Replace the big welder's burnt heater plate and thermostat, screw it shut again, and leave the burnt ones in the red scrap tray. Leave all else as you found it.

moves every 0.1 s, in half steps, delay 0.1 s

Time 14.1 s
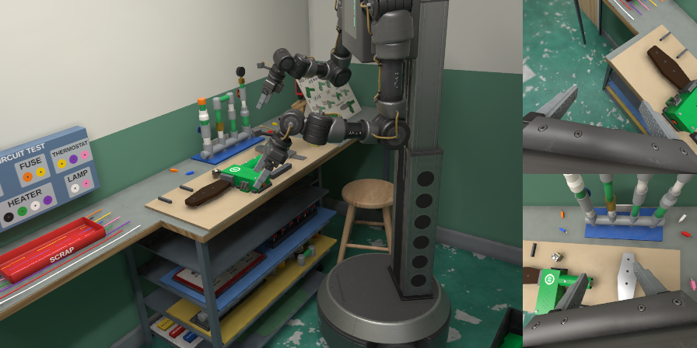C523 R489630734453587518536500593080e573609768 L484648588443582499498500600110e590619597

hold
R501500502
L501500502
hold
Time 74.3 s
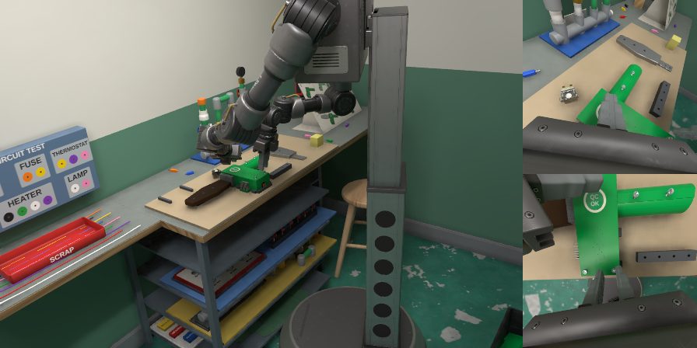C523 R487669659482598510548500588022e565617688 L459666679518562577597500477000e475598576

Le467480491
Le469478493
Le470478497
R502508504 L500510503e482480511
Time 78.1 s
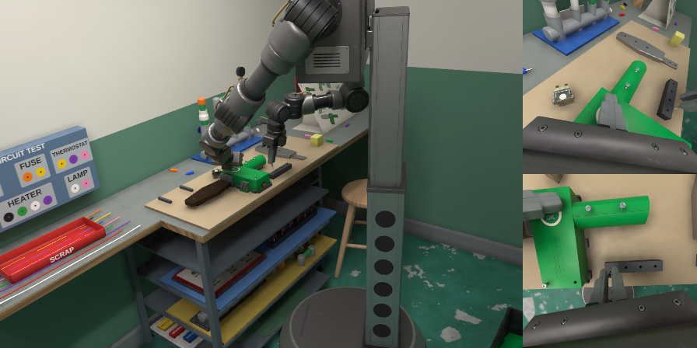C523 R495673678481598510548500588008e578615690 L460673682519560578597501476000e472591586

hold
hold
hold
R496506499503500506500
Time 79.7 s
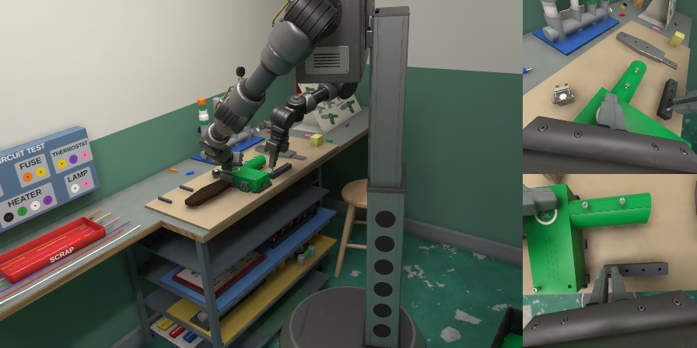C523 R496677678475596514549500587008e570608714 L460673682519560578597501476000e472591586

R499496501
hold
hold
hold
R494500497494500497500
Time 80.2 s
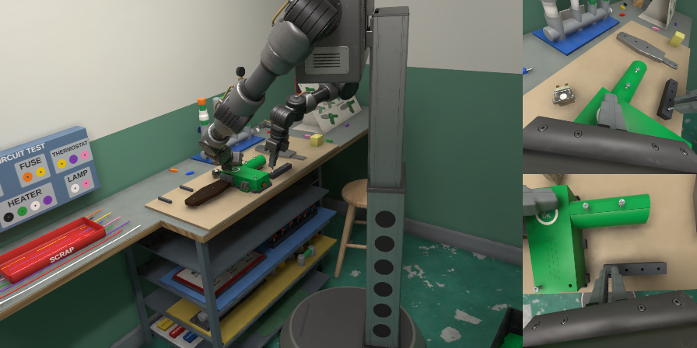C523 R496676678475596514549500587008e571609713 L460673682519560578597501476000e472591586

R497502497491500495500
R501508499493500493500
R503512503
hold
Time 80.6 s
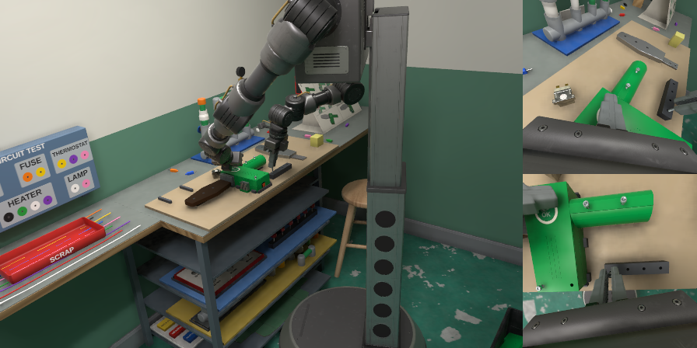C523 R496676677478597510549502587008e576612704 L460673682519560578597501476000e472591586

hold
hold
hold
R499500504
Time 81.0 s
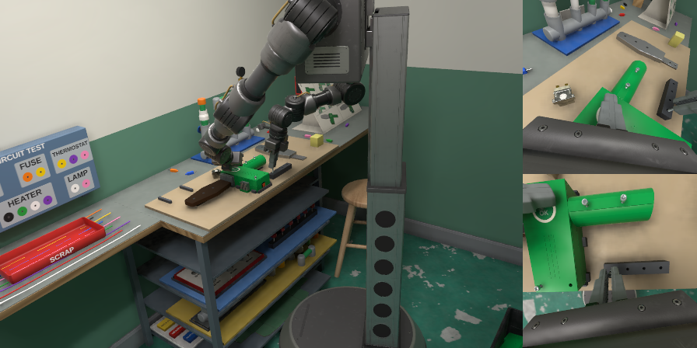C523 R496677677478597510549502587008e576612704 L460673682519560578597501476000e472591586

R499496504
R497494503
hold
hold
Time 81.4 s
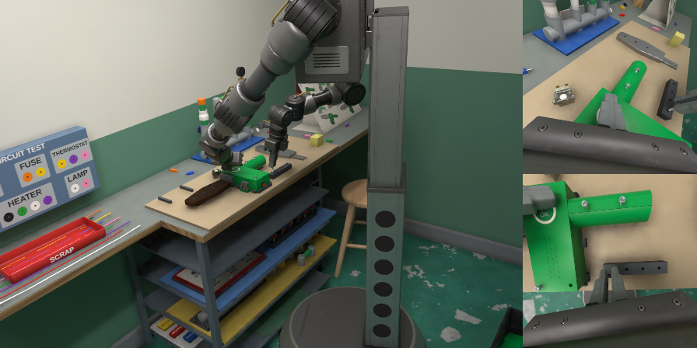C523 R496676678478597511549502587008e576612703 L460673682519560578597501476000e472591586

hold
hold
R496502502501500501500
R496504502
R497508503
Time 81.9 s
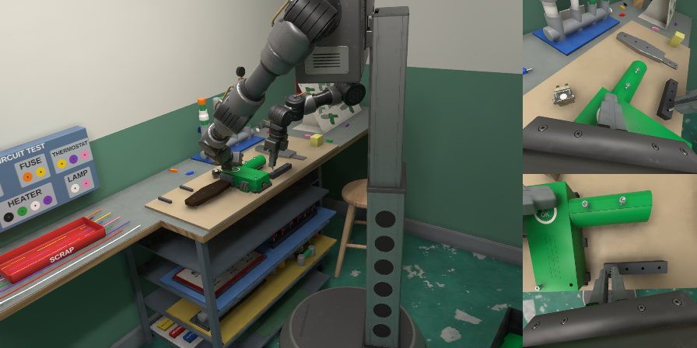C523 R496676678478597511549501587008e576612704 L460673682519560578597501476000e472591586

R497512503499500501500
R499510501
R499506501
hold
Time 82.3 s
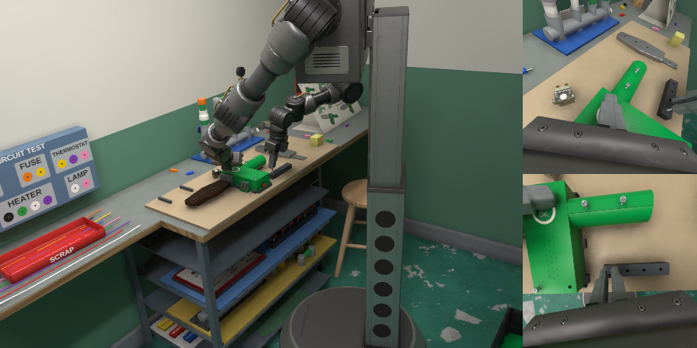C523 R495677678477597511549502587008e575611707 L460673682519560578597501476000e472591586

hold
R499516499
R500530500501500499514
R499528501
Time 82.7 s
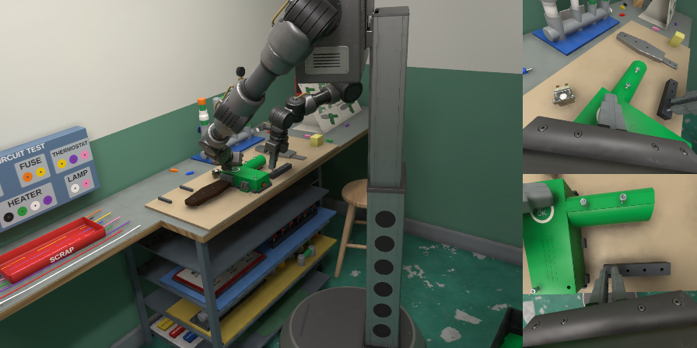C523 R495678678477597511549502587008e574611708 L460673682519560578597501476000e472591586

hold
hold
R500496500
R497468497
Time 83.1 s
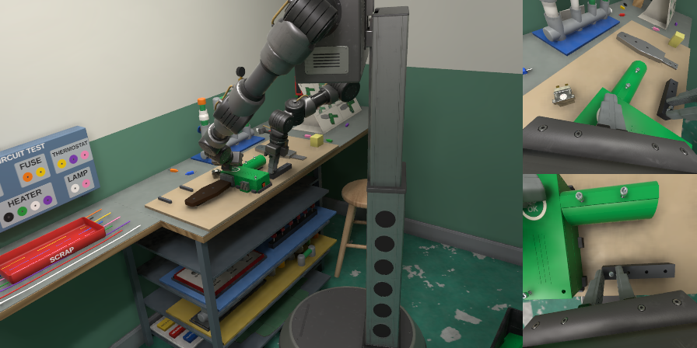C523 R495682678477597512549501587022e572610710 L460673682519560578597501476000e472591586

R494440492
R476438467499500499500
R458456436498500496500
R443478412
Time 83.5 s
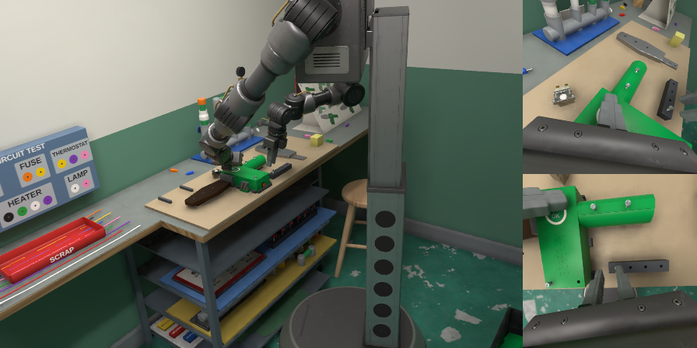C523 R493672674477597511549501587022e575613702 L460673682519560578597501476000e472591586

R437492403500500494500
R437502406500500494500
R443506414497500494500
R462520441
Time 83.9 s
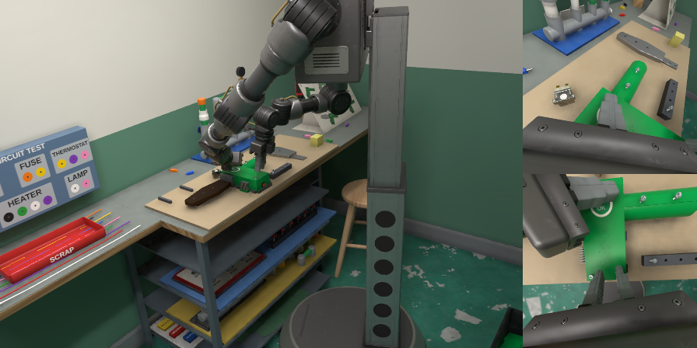C523 R482671656481598511549500587022e560617691 L460673682519560578597500476000e472591586

R480532468499500499500
R493528493
hold
R500504503
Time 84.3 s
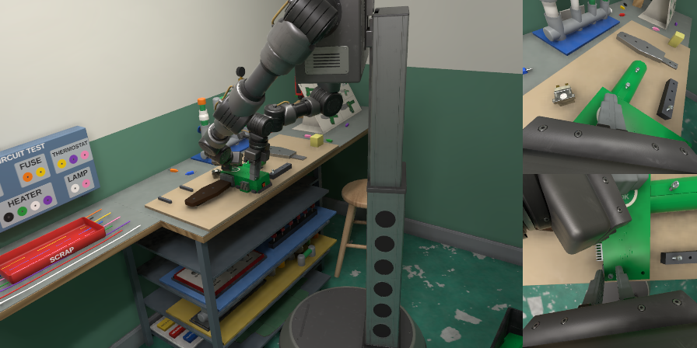C523 R479675650482598510549500587022e552617688 L460673682519560578597501476000e472591586

hold
R500502500
R499502501500500500478
hold
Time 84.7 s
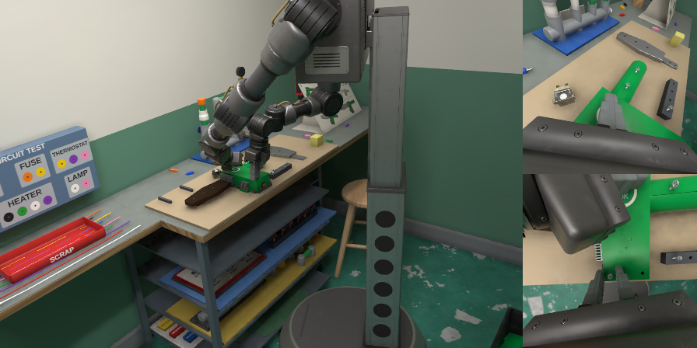C523 R479675650481598510549500587022e552617688 L460673682519560578597501476000e472591586

hold
hold
hold
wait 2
R497498500
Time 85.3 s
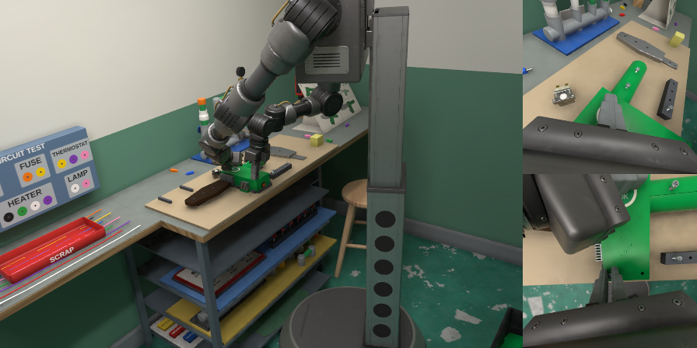C523 R479675650481598510549500587008e552617689 L460673682519560578597501476000e472591586

R497494500
R497492500
R499496501
hold
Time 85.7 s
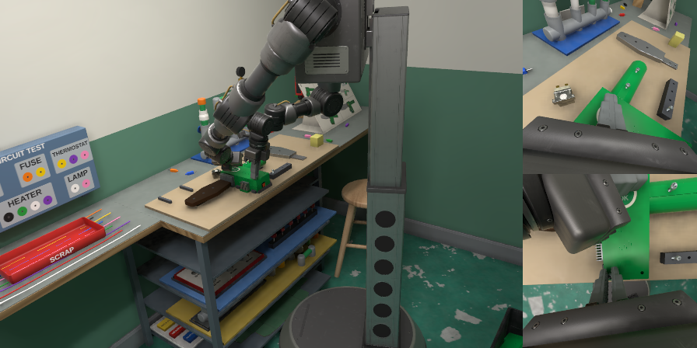C523 R479674650481598510549500587008e552617688 L460673682519560578597501476000e472591586

hold
R499476501
R500452506
R512444522
R527462544
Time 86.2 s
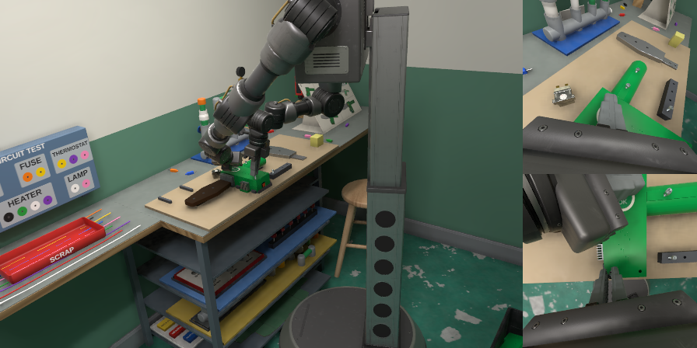C523 R479670650481598510549500587008e554617686 L460673682519560578597500476000e472591586

R544484573501500499500
R554500591
R562508601
R562510601
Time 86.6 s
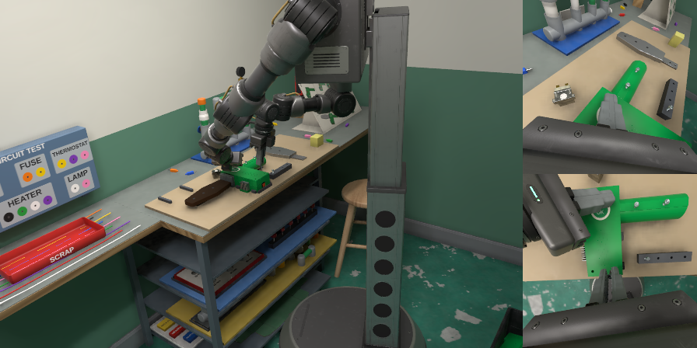C523 R486665661482598510549500587008e566618686 L460673682519560578597500476000e472591586

R560516600
R554524591
R538542565
R520554537
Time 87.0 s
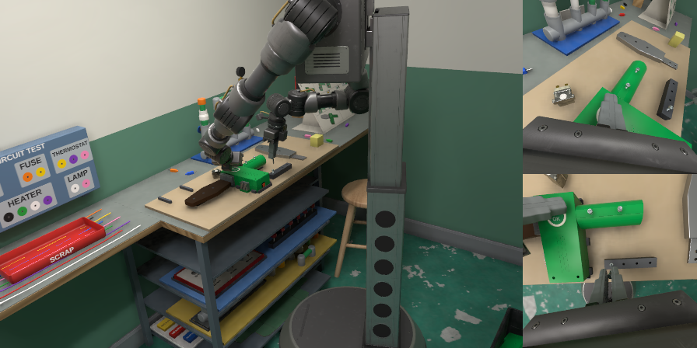C523 R498668680482598510548500587008e583615684 L460673682519560578597501476000e472591586

R505542515
R500522506499500499500
hold
hold
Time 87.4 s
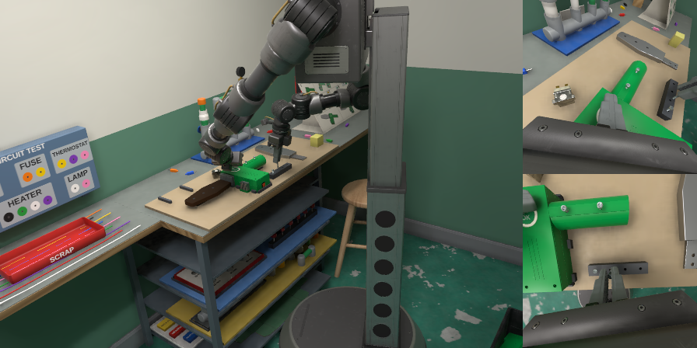C523 R500675685482598510549500587008e586614690 L460673682519560578597500476000e472591586

hold
hold
hold
R497502506
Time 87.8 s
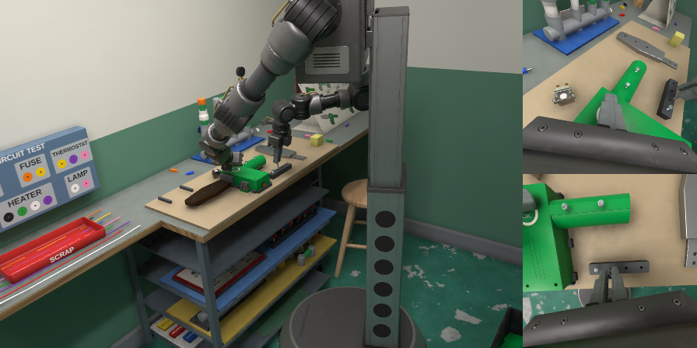C523 R501675684482598510549500587008e586614689 L460673682519560578597501476000e472591586

R497502503
hold
hold
hold
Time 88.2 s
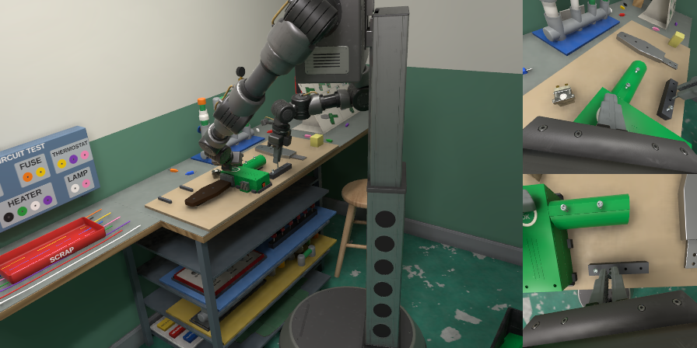C523 R500675684482598510549500587008e586614688 L460673682519560578597501476000e472591586

R496506502501500501500
R496512502503500503500e489488561
R497518503e490486564
R499518504e493492537
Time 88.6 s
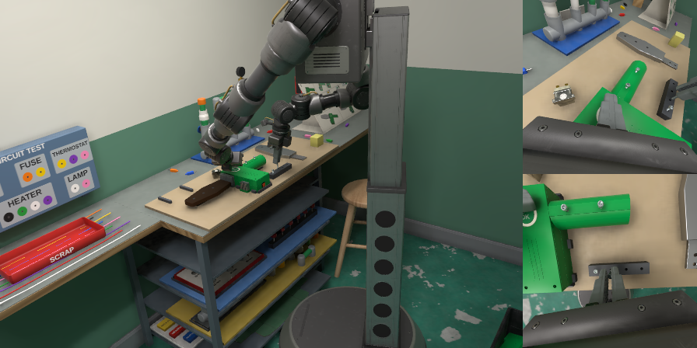C523 R500676684481598511549499587008e585613693 L460673682519560578597501476000e472591586

Re499500507
R500504500500500500500
hold
R499502501
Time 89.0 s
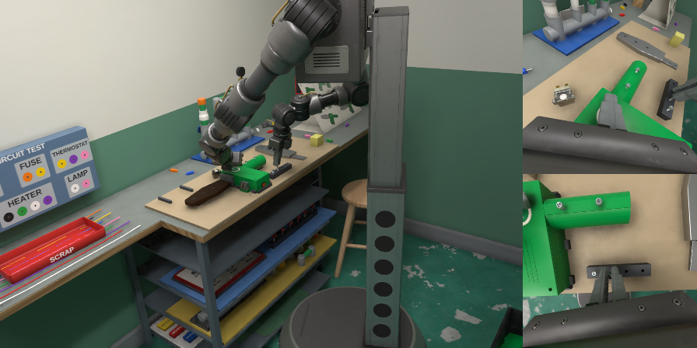C523 R500678685481597512549499587008e584612698 L460673682519560578597501476000e472591586

hold
R497510503
R499524501e493498513
R499530501500500500514e491498516
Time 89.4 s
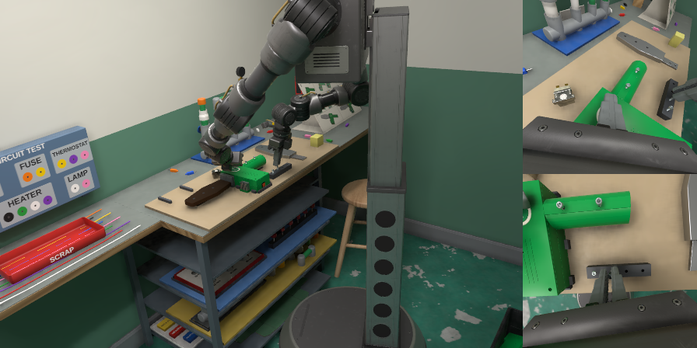C523 R500678685480597512549499587008e584612699 L460673682519560578597501476000e472591586

hold
hold
hold
hold
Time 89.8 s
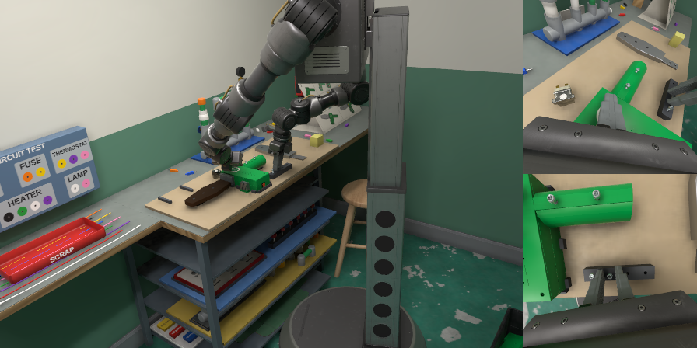C523 R500682685481597512549499587022e583611701 L460673682519560578597501476000e472591586

hold
R497484500
R494452500
R475436504
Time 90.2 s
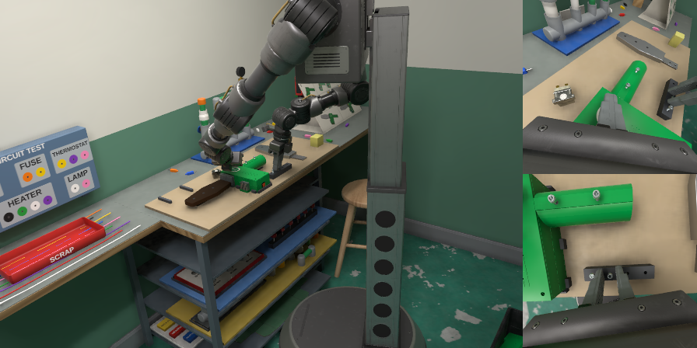C523 R500681685480597512549499587022e583612701 L460673682519560578597501476000e472591586

R441444511
R407466515500500497500
R387486518
R385498518497500497500
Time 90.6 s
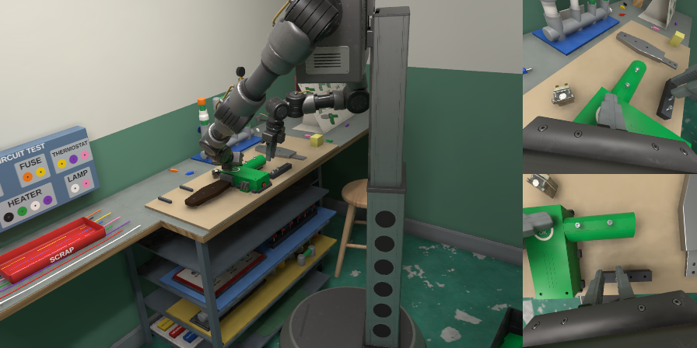C523 R492671686480597511549500587022e578616685 L460673681519560578597501476000e472591586

R390504521
R414512516
R448526509
R479532505
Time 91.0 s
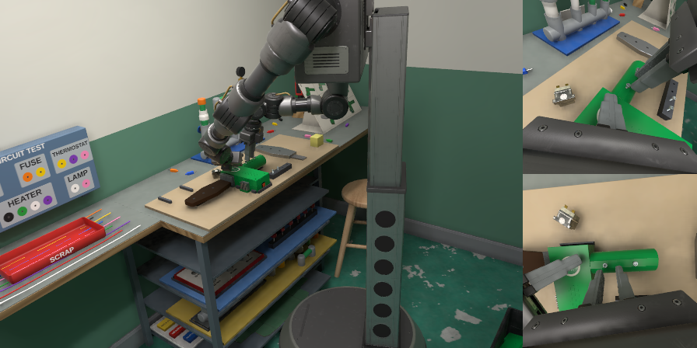C523 R472671689482598510549500587022e558618683 L460673682519560578597500476000e472591586

R494522503500500500500
hold
hold
hold
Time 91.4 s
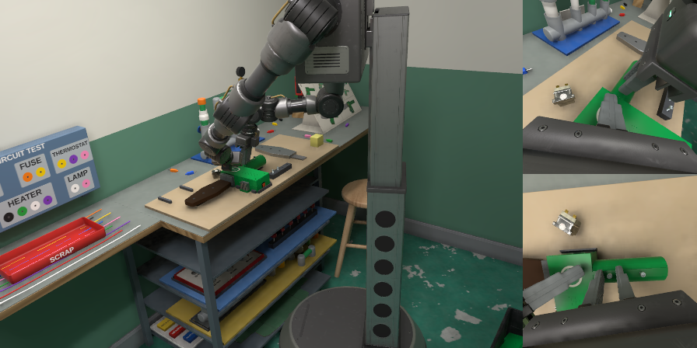C523 R469675689482598510549500587022e555618686 L460673682519560578597501476000e472591586

R499502501500500500478
hold
hold
hold
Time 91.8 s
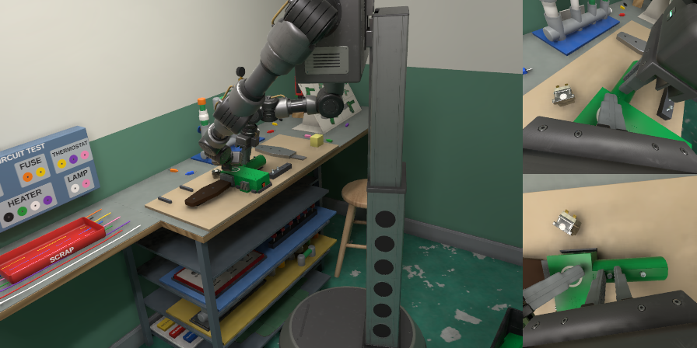C523 R469675689482598510549500587016e555618686 L460673682519560578597501476000e472591586

hold
hold
R497500503
R497496503
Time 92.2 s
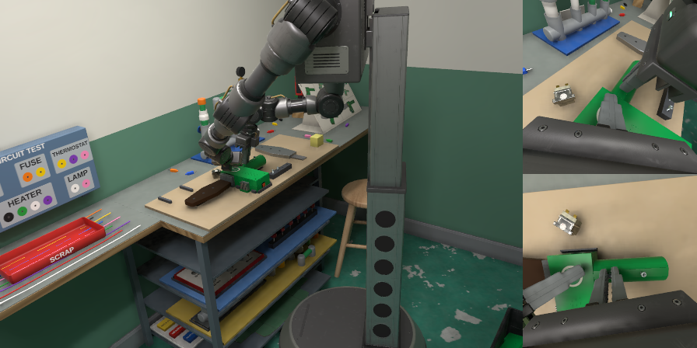C523 R469675689481598510549500587008e555618686 L460673682519560578597501476000e472591586

R497494503
hold
R499498501
hold
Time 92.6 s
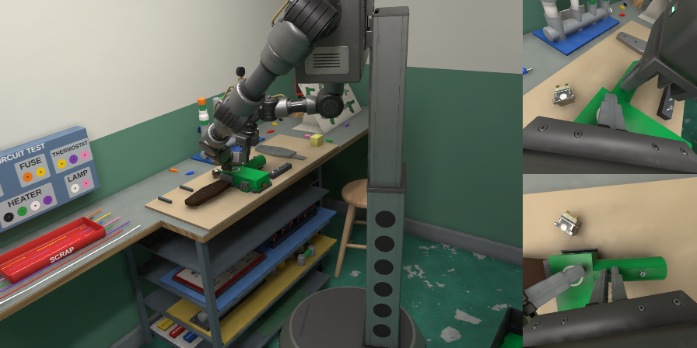C523 R469674689482598510549500587008e555618685 L460673682519560578597501476000e472591586

hold
hold
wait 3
R499478501
R501454501
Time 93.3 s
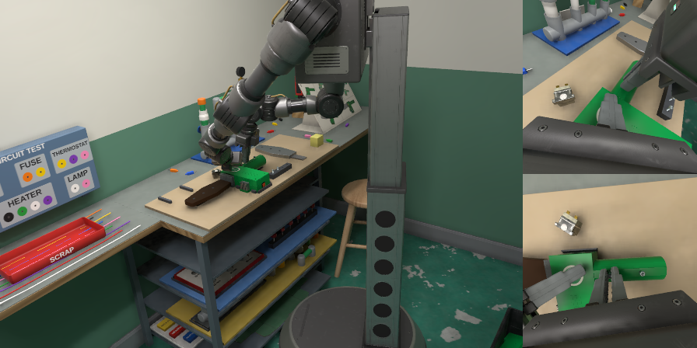C523 R469674689482598510549500587008e555618685 L460673682519560578597501476000e472591586

R518446501
R543460501
R572482504
R594498505
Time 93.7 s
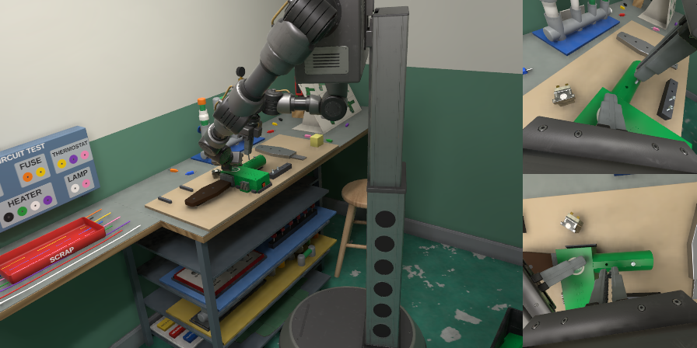C523 R474665689481598510549500587008e558619678 L460673682519560578597500476000e472591586

R608508505
R609512506
R606520506
R594528505
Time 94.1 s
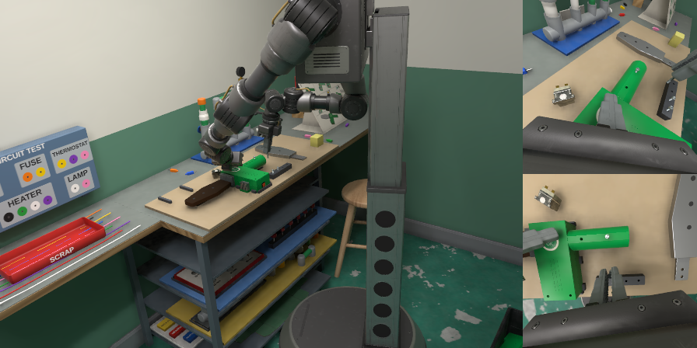C523 R494666690481598510549500587008e576618673 L460673682519560578597501476000e472591586

R565544503
R533552503e537482575
R510542504499498499500e512490563
Re501496523
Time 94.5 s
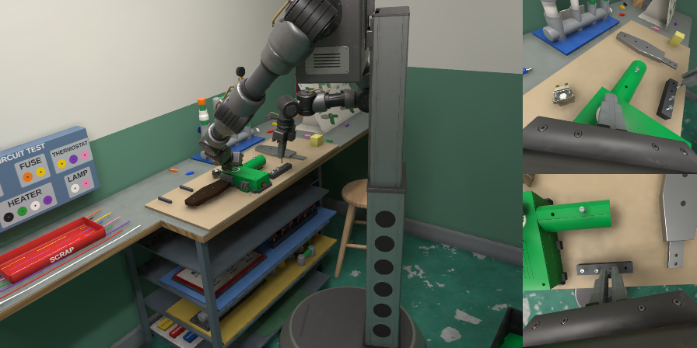C523 R505673691482598511549500587008e591613681 L460673682519560578597501476000e472591586

R497506497
hold
hold
R494504500504502501500
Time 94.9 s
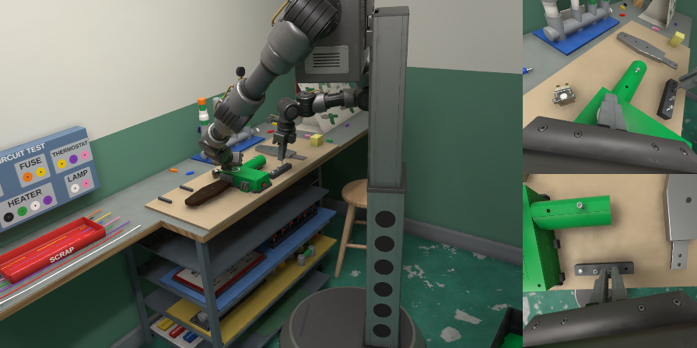C523 R505675690482598510548500588008e591613684 L460673681519560578597501476000e472591586

R497512500507502501500
R501518501
R501520501
R500512500
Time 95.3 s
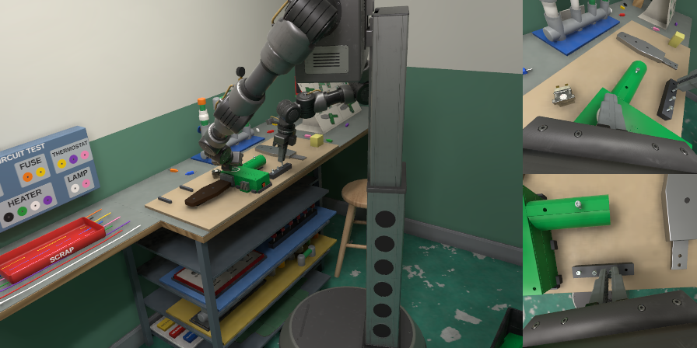C523 R505677691481597513549497587008e590610697 L460673682519560578597500476000e472591586

hold
hold
hold
hold
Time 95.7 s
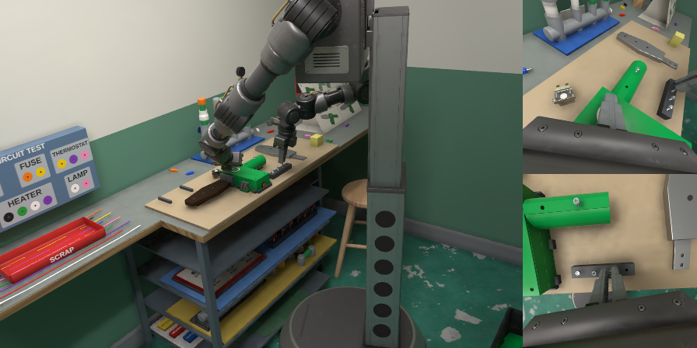C523 R506678690481597513549498587008e590610698 L460673682519560578597500476000e472591586

hold
hold
R497500497
hold
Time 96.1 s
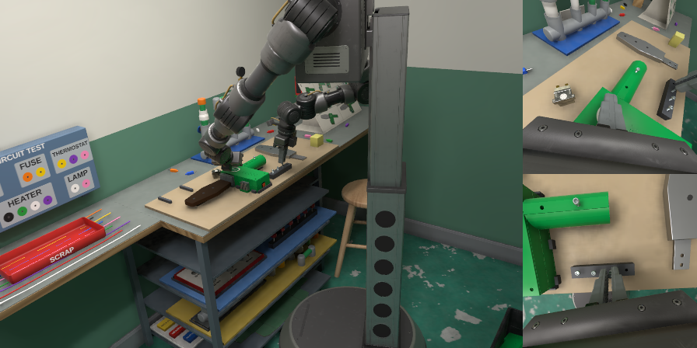C523 R506678690481597513549498587008e590610698 L460673682519560578597501476000e472591586

hold
hold
R499516499
R500530500499500499514
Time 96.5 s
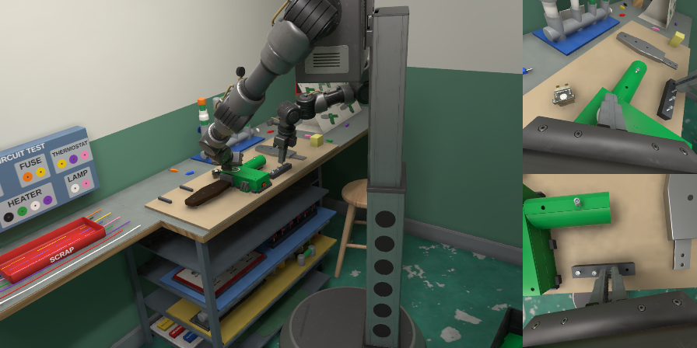C523 R505678690481597513549498587008e590610698 L460673682519560578597500476000e472591586

R499528501
R499514501
hold
R499496499
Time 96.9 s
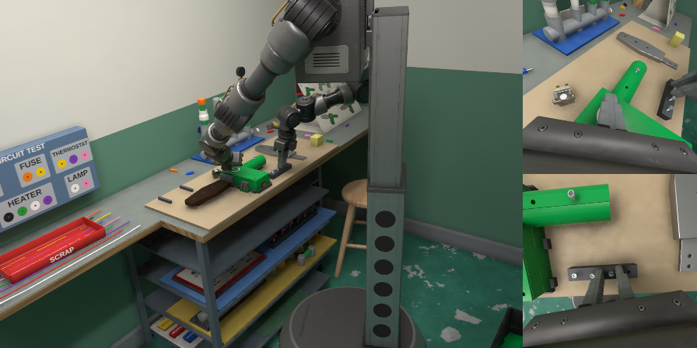C523 R505682690481597513549498587022e589610700 L460673682519560578597500476000e472591586

R497470500
R489444503
R462438514
R433452525
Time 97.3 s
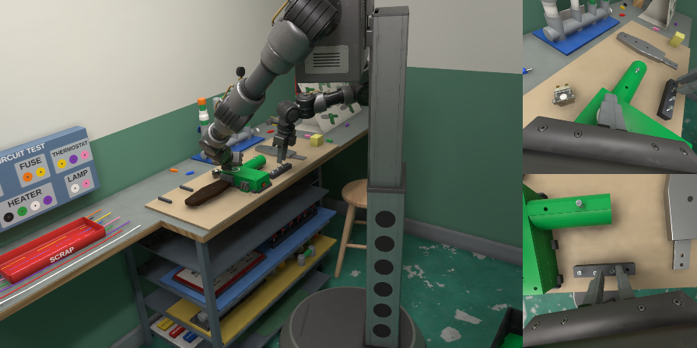C523 R505675690481597513549498587022e590611695 L460673682519560578597500476000e472591586

R406476533497500500500
R394492538
R395502539496500499500
R405506537
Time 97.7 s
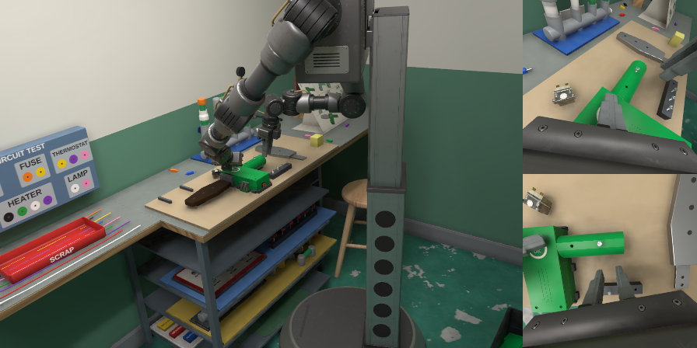C523 R488671696481598511549500587022e576617678 L460673681519560578597500476000e472591586

R437518524
R466530513
R492528503
hold
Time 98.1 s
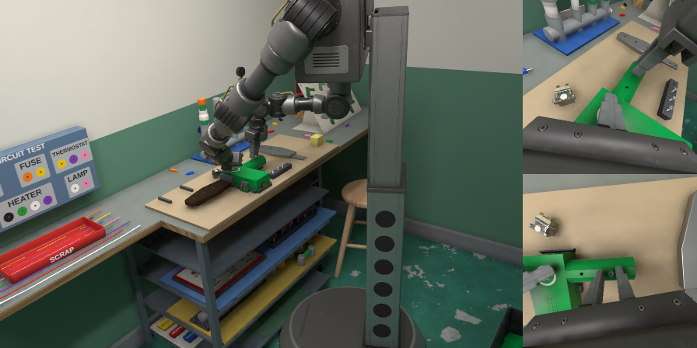C523 R477674700482598510549500587022e562618682 L460673682519560578597500476000e472591586

hold
R499502501
R499502501500500500478
hold
